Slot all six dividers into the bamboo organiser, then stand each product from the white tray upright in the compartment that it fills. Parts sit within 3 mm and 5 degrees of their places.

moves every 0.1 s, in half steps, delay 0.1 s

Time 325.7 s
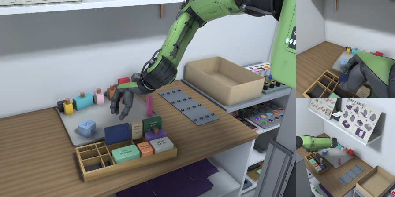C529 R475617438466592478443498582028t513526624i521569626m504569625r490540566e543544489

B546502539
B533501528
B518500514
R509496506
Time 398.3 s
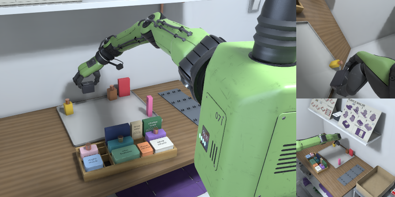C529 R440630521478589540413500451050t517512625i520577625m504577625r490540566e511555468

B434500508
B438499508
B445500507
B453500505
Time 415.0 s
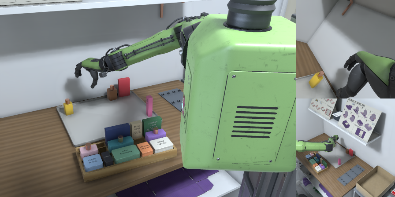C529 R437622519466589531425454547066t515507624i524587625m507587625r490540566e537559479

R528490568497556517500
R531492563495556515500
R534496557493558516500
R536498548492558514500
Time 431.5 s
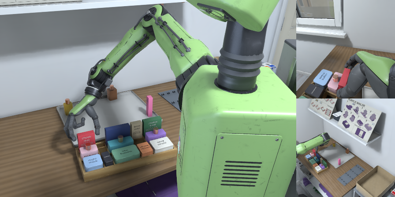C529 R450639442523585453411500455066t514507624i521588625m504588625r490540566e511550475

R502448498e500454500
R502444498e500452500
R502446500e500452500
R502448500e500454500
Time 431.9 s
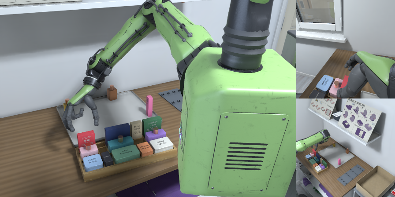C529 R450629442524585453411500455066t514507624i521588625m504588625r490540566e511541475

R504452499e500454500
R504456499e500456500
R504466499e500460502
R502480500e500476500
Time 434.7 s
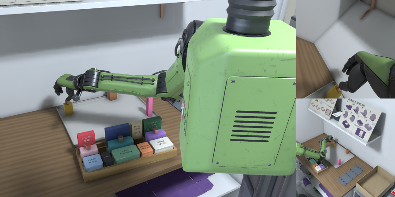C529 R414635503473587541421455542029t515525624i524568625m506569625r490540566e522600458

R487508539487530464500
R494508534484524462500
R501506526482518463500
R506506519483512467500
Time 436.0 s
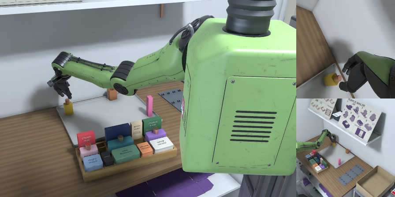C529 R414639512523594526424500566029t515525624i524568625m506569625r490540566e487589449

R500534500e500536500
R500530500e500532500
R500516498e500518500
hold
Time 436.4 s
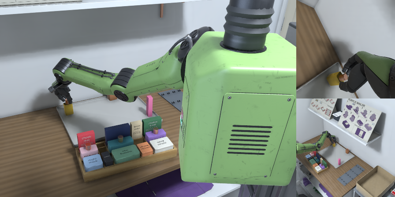C529 R414645512523594526424500566029t515525624i524568625m506569625r490540566e487595449

hold
R500500500
hold
Rt500502500i500498500m500497500
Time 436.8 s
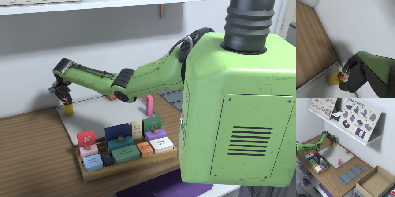C529 R414645512523594526424500566029t515525624i524568625m506569625r490540566e487595449

Rt500505500i500496500m500495500
Ri500496500m500495500
Rt500504500i500496500m500495500
Rt500504500i500496500m500495500
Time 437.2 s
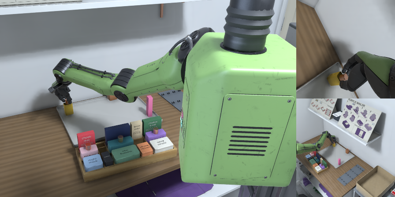C529 R414645512523594526424500565020t515529624i524565625m506564625r490540566e487595449

Ri500496500m500495500
Rt500504500i500495500m500495500
Rt500501500i500499500m500499500
Rt500505498i500499499m500498498r500500499
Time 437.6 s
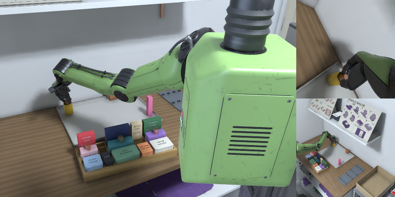C529 R414645512523594526424500565014t515531625i524560626m506560626r490540566e487595449

Rt501510497i499497499m500496498r500500497
Rt501512496i499496498m500495497
Ri499495499m500494498r500500497
Ri499494498r500500497
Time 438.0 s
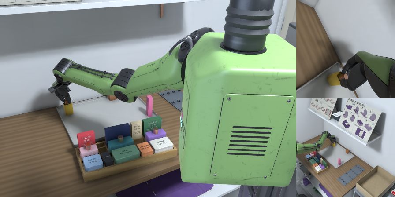C529 R414645512523594526424500565012t516533624i523561625m507560625r490540563e487595449

hold
Rt500510497m499494497r500500497
hold
R500494500r500501497
R500482500e500484500
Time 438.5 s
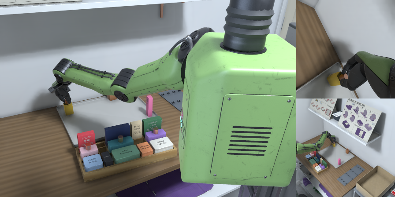C529 R414645512523594526424500565012t516533624i523560625m506559625r490540560e487595449

R500466500e500468500
R502454498m500495498r500501498e500458500
R502446498e502456502
R502446500e500454502
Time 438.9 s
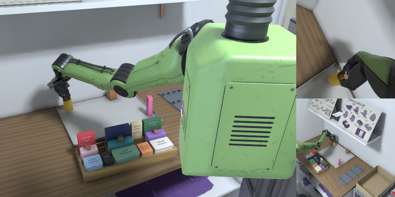C529 R414639512523594526424500566012t516533624i523560625m506559625r490541558e487590449

R500450500r500501499e500454500
R500452500e500454500
R500456500e500456500
R502456500e500458500
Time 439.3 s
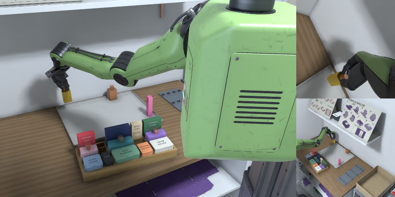C529 R414628512523594526425500566012t516533624i523560625m506559625r490543556e487580449

R502456500e500456500
R500454500e500456500
R500456500e500456500
R500460498e500458500
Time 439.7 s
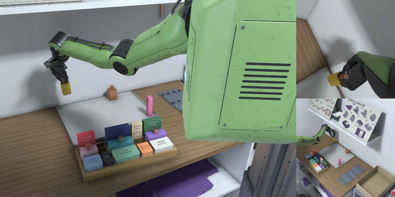C529 R414619512523594526425500566012t516533624i523560625m506559625r490543556e487570449

R502470498e500460498
R502484498e500476498
hold
hold
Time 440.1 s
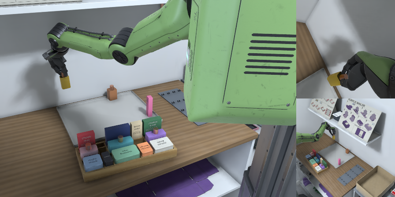C529 R414612512523594526424500566012t516533624i523560625m506559625r490543556e487562449

R498498500
hold
hold
R502496498502500502500
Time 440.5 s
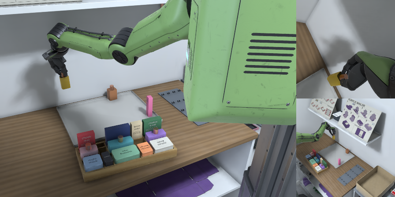C529 R414612512523594526424500566012t516533624i523560625m506559625r490543556e487563449

R500492492504498501500
R505490483509494502500
R509486474511492506500
R516486466516488507500
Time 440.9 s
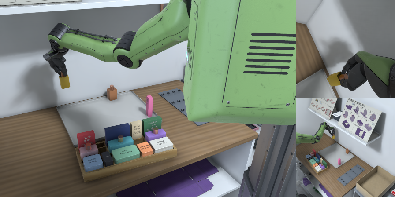C529 R415611510520593530423496563012t516533624i523560625m506559625r490543556e490566449

R521486461518482509500t499510497
R528490458520478510500t499511497m500494498
R532494457520474510500t499513496i499494498
R534496455518470511500t500514496i499493498m500493497
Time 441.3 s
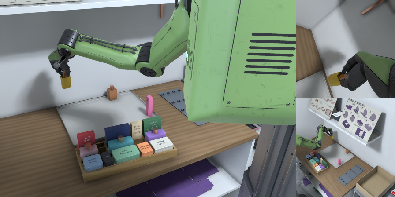C529 R420608502508589545416482551012t515533624i523560625m506559625r490543556e506574452

R535496450516466511500m499492497
R538498444516462509500m499492496
R539500437513460506500
R541504429509456502500
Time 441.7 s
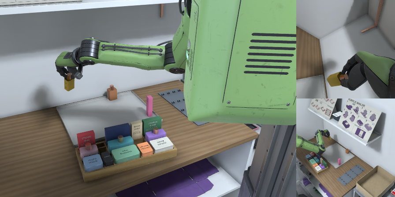C529 R427607492489583555407471524011t514533624i523560625m506559625r490543556e527574459

R544504422506454501500
R549506415503450495500
R552510410500450492500
R558514409499450484500
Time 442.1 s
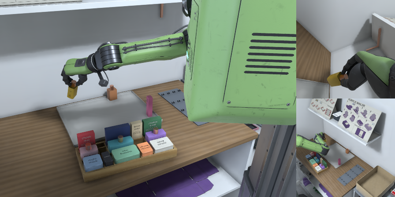C529 R436608475471580552405472490011t514533624i523560625m506559625r490543556e543562467

R562516410498448478500
R566520410495450473500
R570528411492454469500
R571530415492458469500
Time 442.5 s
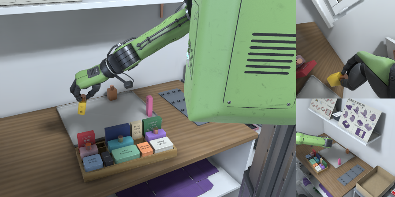C529 R449612455468586538411486456011t514533624i523560625m506559625r490543556e545541477

R569530423490464471500
R557524440489474478500t502514496m500493497
R541516459491484483500
R522508477494490491500
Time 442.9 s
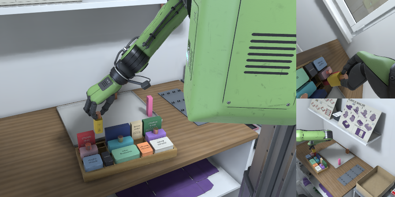C529 R464618440477594526422498437011t515533624i523560625m506559625r490543556e537526480

R507502493
hold
hold
hold
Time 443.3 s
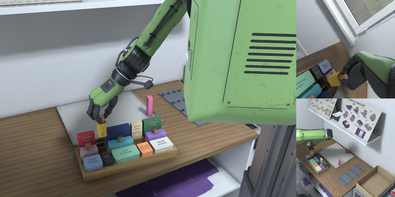C529 R466619438478595523424499435011t515533624i523560625m506559625r490543556e535524480

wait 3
R498500500
R500510500e496510501
R500526500e496526501
R500544500e502542500
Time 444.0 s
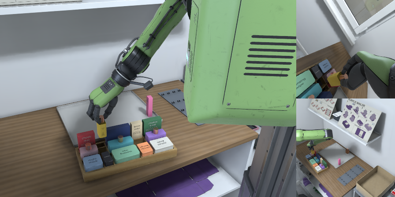C529 R466620438478595524424499435011t515533624i523560625m506559625r490543556e534525480

R498554500e508552498
R498556498e510554498
R497550496e502548500
R497542494e492538502
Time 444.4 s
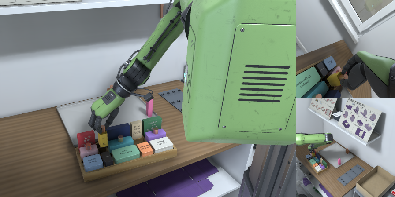C529 R466631439478595523424498435011t515533624i523560625m506559625r490543556e536535480

R497528494e486526501
hold
hold
hold
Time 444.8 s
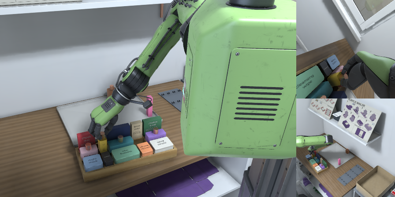C529 R465636438479595524424499435011t515533624i523560625m506559625r490543556e534541480

hold
hold
R498502502
R499504504498500498500
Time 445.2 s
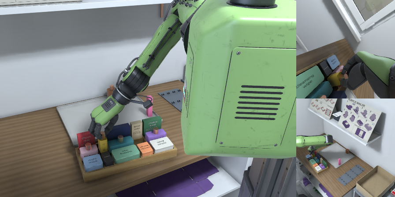C529 R465636438478595524424499435011t515533624i523560625m506559625r490543556e534541480

hold
hold
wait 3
R502500498
hold
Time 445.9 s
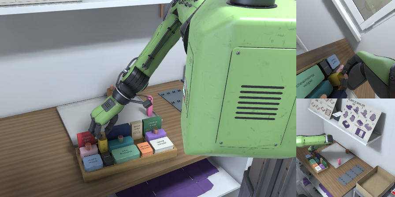C529 R465636439479595523424499435011t515533624i523560625m506559625r490543556e534541480

hold
hold
R500504498
R500510498e502514500
R500516500e502518500
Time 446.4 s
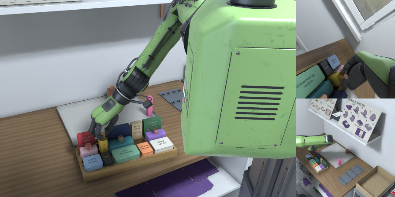C529 R466637438479595523424499435011t515533624i523560625m506559625r490543556e534541480

R500512500e502514500
hold
hold
hold
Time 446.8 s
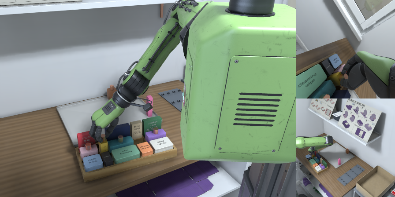C529 R466639438479595523424499435011t515533624i523560625m506559625r490543556e534544480

R500506500e500506500
R500518500e500520500
R500530500e500532500
R498530498e498532500
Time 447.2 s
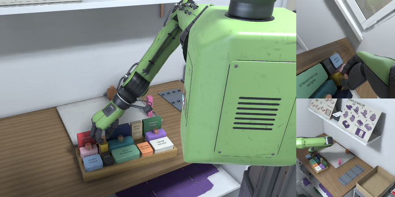C529 R466641439479595523424499435011t515533624i523560625m506559625r490543556e534545480

R498518498e498520500
hold
hold
R502500500
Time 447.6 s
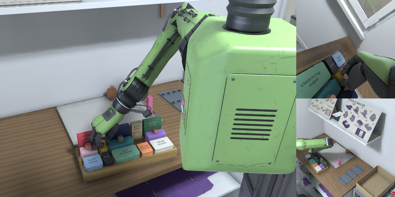C529 R465645438479595523424499435011t515533624i523560625m506559625r490543556e534550480

hold
Rt501513496m500494498
Rt501506498i500497499m500497499
Rt500499500i500501500m500501500
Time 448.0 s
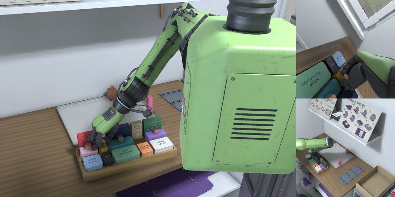C529 R466645438479595523424499435011t515533624i523560625m506559625r490543556e534549480

Rt500498500i500502500m500502500
Rt500497500i500503500m500503500
Rt500496500i500504500m500504500
hold
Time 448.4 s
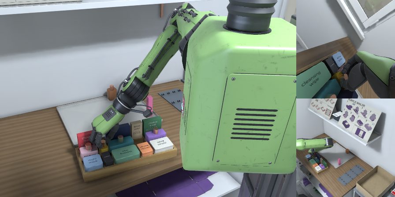C529 R466645438479595523424499435017t515530624i524562625m506562625r490543556e534549480

Rt500498500m500504500r500499504
Ri500501500r500498506
Ri500501500r500497507
Rr500499506
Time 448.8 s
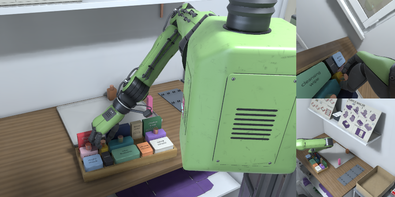C529 R466645438479595523424499435023t515528624i524565625m506566625r490541560e534549480

Rr500500504
Rr500500503
Rt500501500i500499500m500498500
Rt500504500i500495500m500495500
Rm500495500
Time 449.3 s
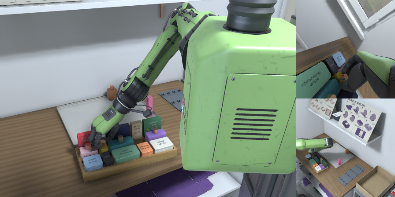C529 R466645438479595523424499435023t515528624i524566625m506566625r490540566e534549480

Rt500504500i500495500m500495500
Rt500504500i500495500m500495500
Rt500501500i500497500m500495500
Ri500499500m500499500
